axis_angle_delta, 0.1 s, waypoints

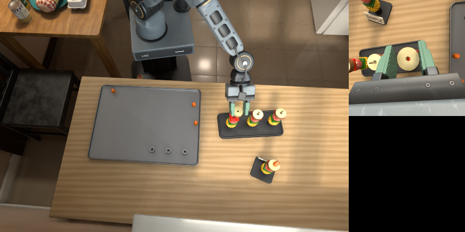R 579 296 1027, 71 -5 -71, -7 -100 -1, 39. Camera 882 50 1865, -35 1 -94, 12 99 -4

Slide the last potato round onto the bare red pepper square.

position: 0.0 0.0 -1.7; gripper: 3.2
